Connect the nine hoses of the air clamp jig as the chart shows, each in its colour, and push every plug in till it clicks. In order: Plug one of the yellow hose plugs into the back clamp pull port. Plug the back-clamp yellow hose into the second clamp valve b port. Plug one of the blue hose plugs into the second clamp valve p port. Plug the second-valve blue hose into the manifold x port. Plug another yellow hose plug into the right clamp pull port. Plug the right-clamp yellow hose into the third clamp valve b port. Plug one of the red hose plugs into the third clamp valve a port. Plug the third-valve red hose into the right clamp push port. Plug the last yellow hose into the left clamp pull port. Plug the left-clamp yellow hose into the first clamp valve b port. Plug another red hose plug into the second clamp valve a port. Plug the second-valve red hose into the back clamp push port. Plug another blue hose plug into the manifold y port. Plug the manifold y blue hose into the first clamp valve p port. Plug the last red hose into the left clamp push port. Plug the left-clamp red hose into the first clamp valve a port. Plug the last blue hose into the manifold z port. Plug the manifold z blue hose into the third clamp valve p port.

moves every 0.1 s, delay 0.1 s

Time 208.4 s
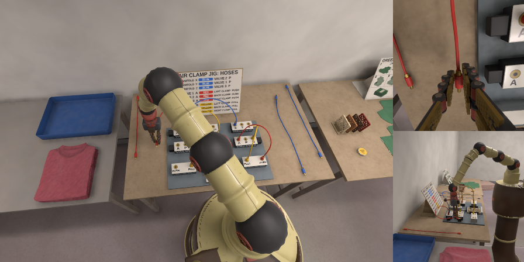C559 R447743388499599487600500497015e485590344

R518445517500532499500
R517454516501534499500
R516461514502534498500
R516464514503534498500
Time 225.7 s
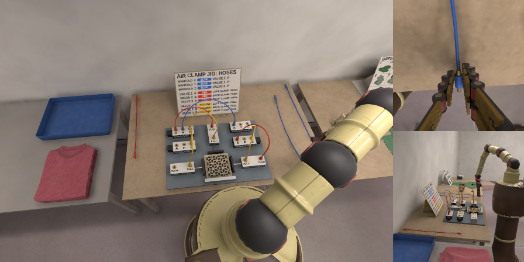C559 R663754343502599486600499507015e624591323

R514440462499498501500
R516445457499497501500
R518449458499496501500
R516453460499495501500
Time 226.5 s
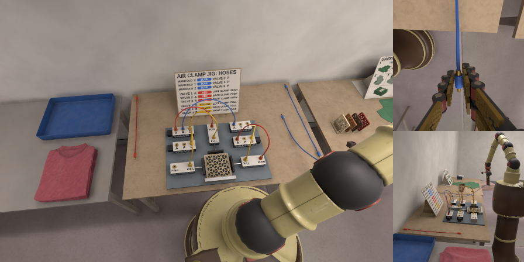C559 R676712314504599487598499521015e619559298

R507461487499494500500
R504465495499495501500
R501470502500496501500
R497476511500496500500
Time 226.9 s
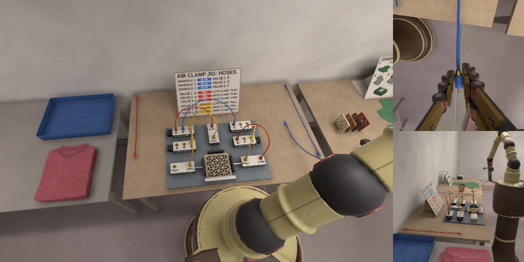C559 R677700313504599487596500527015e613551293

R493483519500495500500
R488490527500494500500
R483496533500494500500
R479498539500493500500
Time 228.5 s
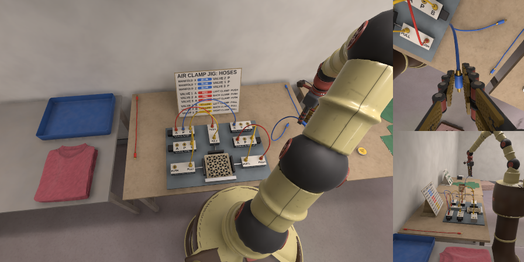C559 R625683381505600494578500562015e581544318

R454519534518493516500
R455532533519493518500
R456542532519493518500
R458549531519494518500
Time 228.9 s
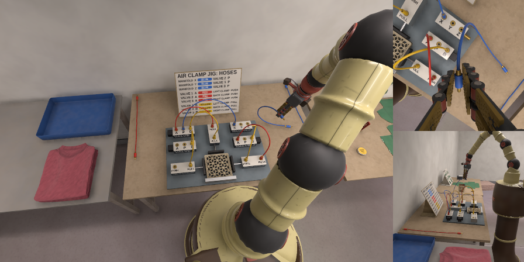C559 R606695397481597517571501571015e583550324

R460552529519495519500
R462553528519495519500
R465552527519496519500
R468551526517498517500
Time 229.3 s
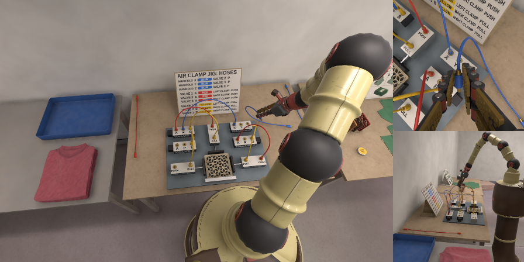C559 R590717409455582536564501576015e592571337

R470550525514499514500
R471546523509500509500
R473539521505500505500
R477528517
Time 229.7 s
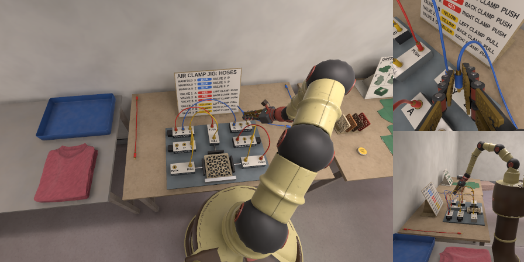C559 R576739420443569545562501578015e594595347

R483520512
R490511507
hold
hold
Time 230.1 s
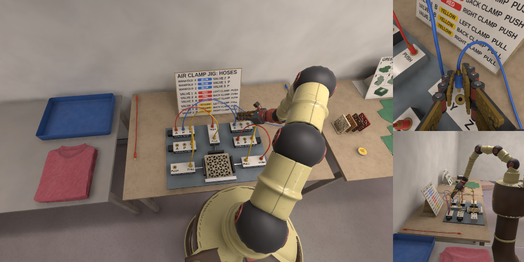C559 R573743423443568546563500578015e592601351

hold
hold
R499499499
R499499499
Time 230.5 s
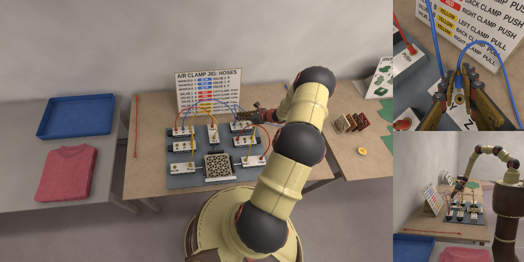C559 R573743423443568546563500578015e591601351

R502505497
R505513494
R505516494
R503513497
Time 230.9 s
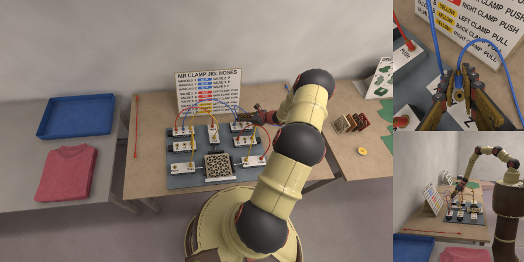C559 R575749422443568546563500578015e593605352

R501507499
hold
R499500498
hold
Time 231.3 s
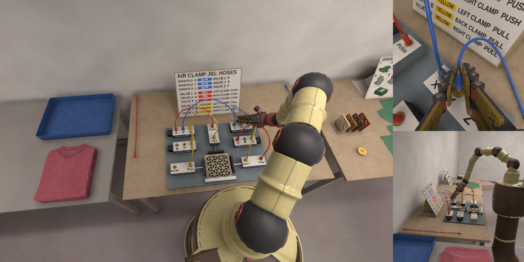C559 R575750422443569546563500578015e594607352

hold
R499500499
hold
R499500499
hold
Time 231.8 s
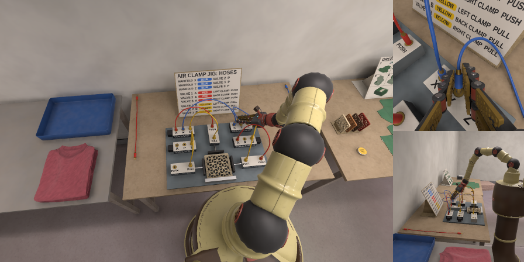C559 R575751422443568546563500578015e594607352

R499500499
hold
hold
R500501498
R502502496
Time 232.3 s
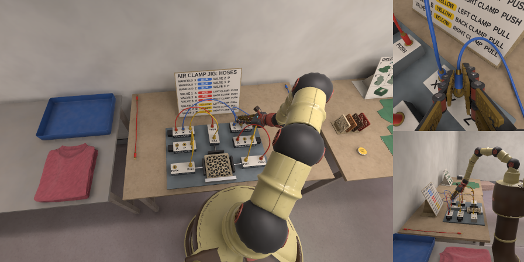C559 R575751422443568546563500578015e594608352

R505501493
R507501491
R509501489
R510503488
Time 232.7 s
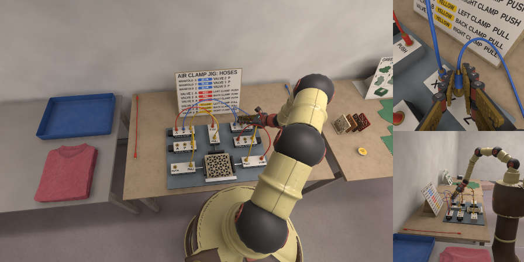C559 R577750421442567547563500578015e597608351

R509505489
R506509491
R503513493
R500511496
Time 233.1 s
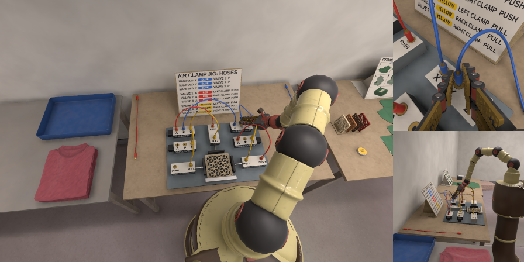C559 R579751420442567547563500578015e598609351

R498511497
R497511498
R496510499
hold
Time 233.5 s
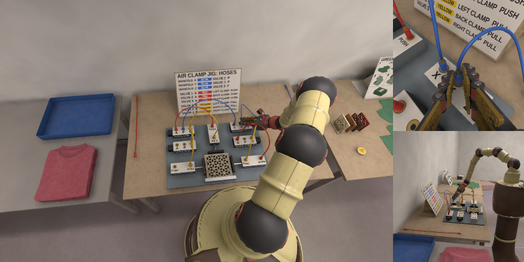C559 R579752421442567547563500578015e598610352

R496510498499501498500
hold
hold
R496508499
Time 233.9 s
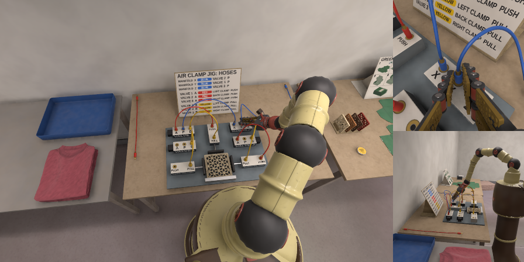C559 R579752420443567547563500577015e597610352

R497506499
R499501499
R500499499
hold
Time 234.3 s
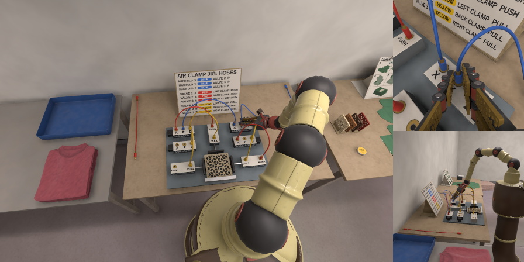C559 R579752420443568547563500577015e597609351

hold
hold
R501499498504500504500
R502498497507500508500
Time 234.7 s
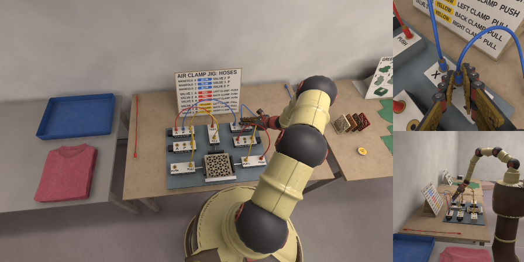C559 R579752419442566548563500577015e598610350

R502496498506500507500
R501494499
R500492499
hold
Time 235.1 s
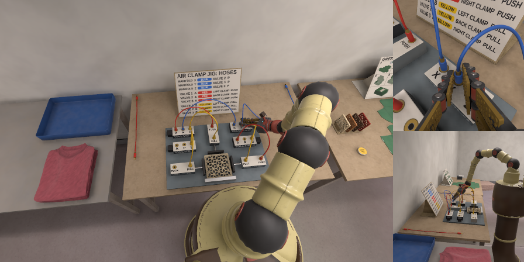C559 R579752417438560550563500577015e600613348

R500492499
hold
R500498499
R500504499
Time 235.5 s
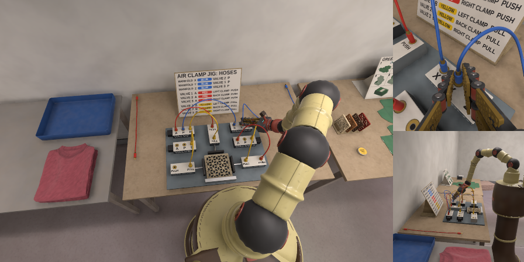C559 R579751418438560551563500577015e601612349

R500507499
R499509499
R499508498
R498509498
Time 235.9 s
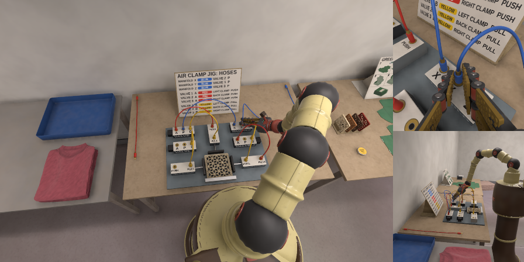C559 R580752419437559551563500578015e601615350

R498510497
R498509497
R498510497
R498511497
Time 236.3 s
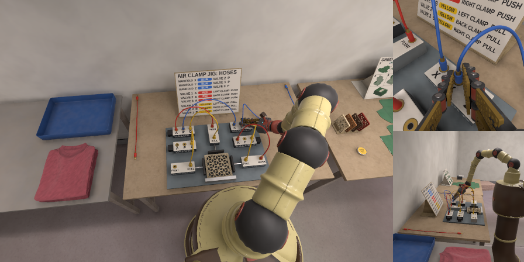C559 R580753420437558551563499578015e602616351

hold
hold
hold
R499505498
R499501499
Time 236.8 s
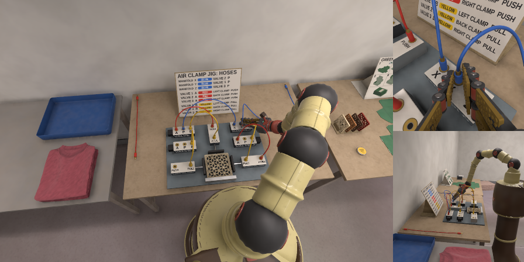C559 R580752420437558551563499578015e602616351

R500499499
hold
hold
R500498500
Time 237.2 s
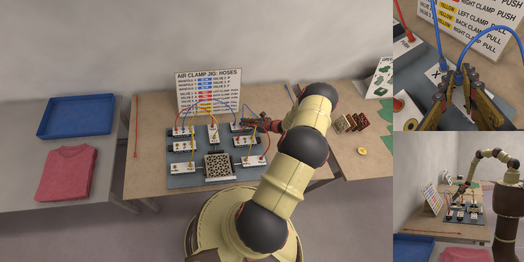C559 R580752418438560551563500578015e601615349

R500497500
R500496500
hold
hold
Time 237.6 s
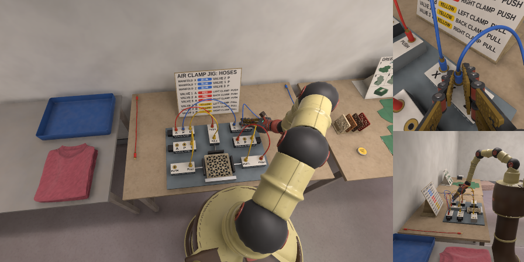C559 R579752418438560550563501578015e601614349

hold
hold
R501496500
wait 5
R501495501
hold
hold
hold
R499498499500500500500
hold
hold
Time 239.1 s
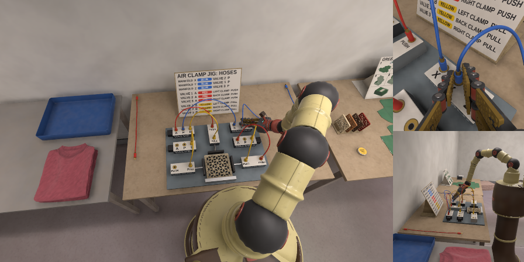C559 R579752418438561550563501578015e600614349

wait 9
R499498499500500500514
R499498499500500500513
hold
hold
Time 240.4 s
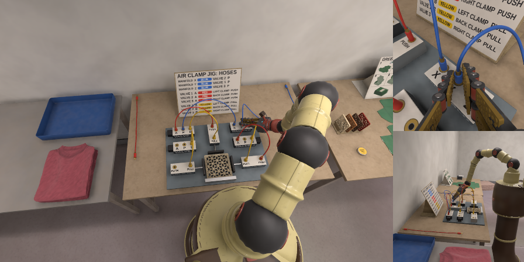C559 R579752418438561550563501578021e600614349

hold
hold
R501498498
R508489493501500500500
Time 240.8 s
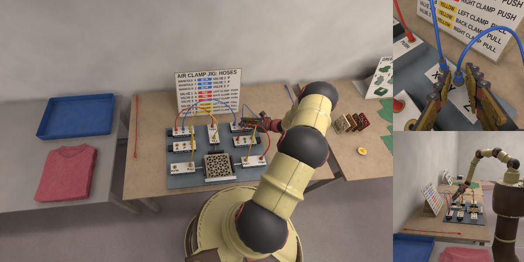C559 R579752418438560550563501578028e601614349

R517476487
R524460481
R525449479
R518441484499499499500
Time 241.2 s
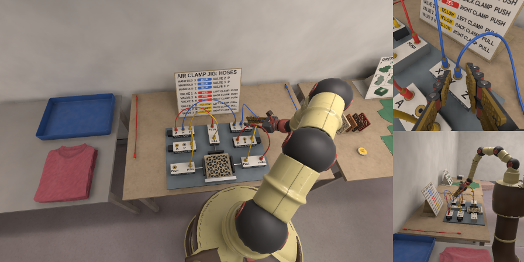C559 R588739411438560551564500577028e605601342

R509439491498497497500
R507444499495494493500
R511454503492492490500
R524467508490490487500
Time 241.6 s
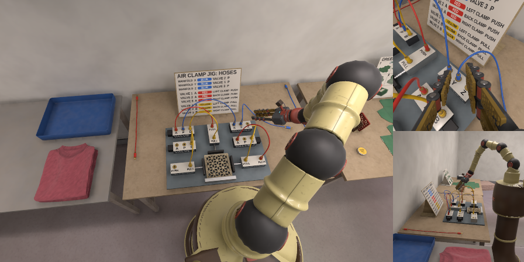C559 R594715411442571541557499582028e601580336

R537480511489488484500
R552493515488485479500
R560503517487484475500
R564510517488483473500
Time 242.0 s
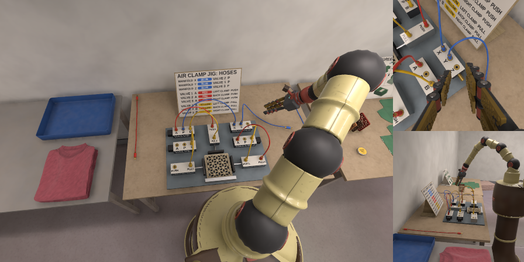C559 R613713416457588520542500591028e599579340

R565512516490483472500
R565512514492483471500
R566511512494484470500
R566510508496486473500
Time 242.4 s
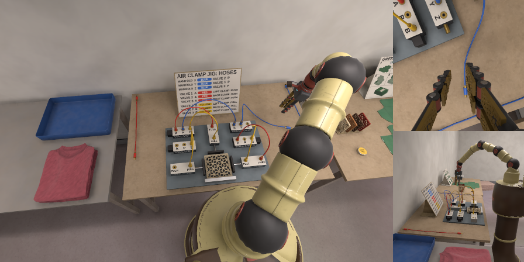C559 R640719421491600501519500598028e599590346

R563510503497488477500
R553515500499492484500
R538522499500496492500
R521524498
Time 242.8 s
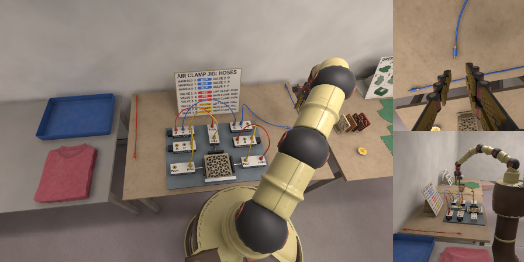C559 R662726423512599499507501600028e603601349

R508520498
R500511499
hold
hold
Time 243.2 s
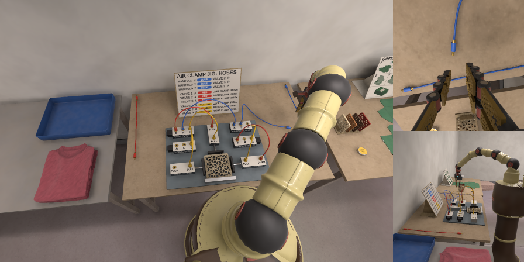C559 R664732422513599499507500600028e604606349

R499498498500500499500
hold
hold
R493509496500503500500
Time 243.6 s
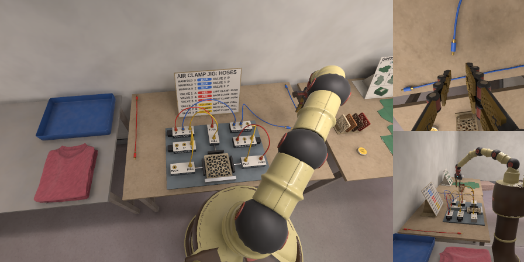C559 R664732422514599499507500600028e604606349

R488521492500505500500
R486530490500507500500
R489528493501508499500
R493525495501507500500
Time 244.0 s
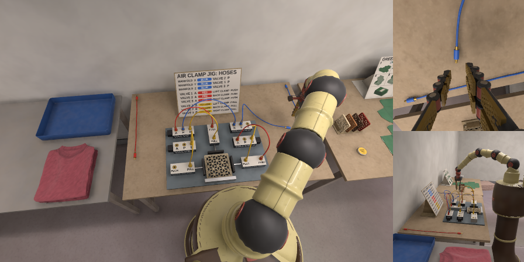C559 R660743420514599497516500599028e603611351

R496520496500505500500
R499510498
hold
R499497499
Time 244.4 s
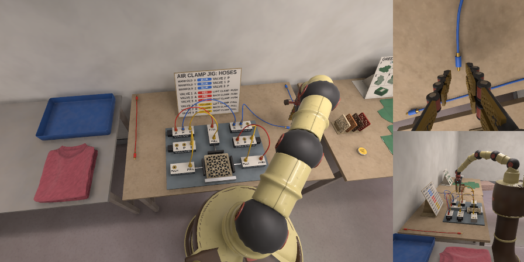C559 R659749419514599496521501598028e603616351

hold
hold
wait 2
R499497499
hold
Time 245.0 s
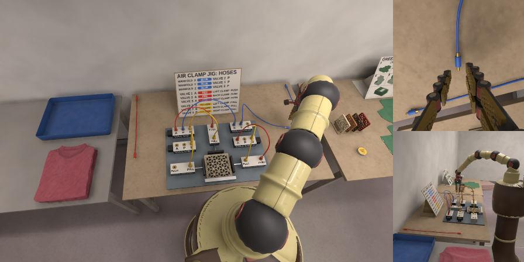C559 R659749420514599497520500598028e603616351

hold
hold
R497512498
R494527498
R493537498500501500500
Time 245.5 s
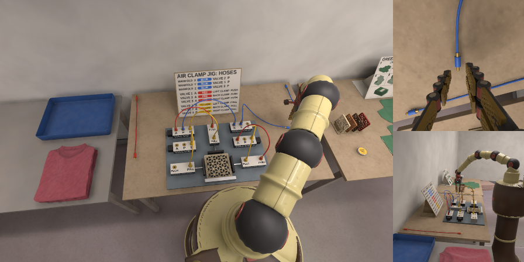C559 R658754420514599496521501598028e603620353

R495534499
R497526498
R498517498
R499506498
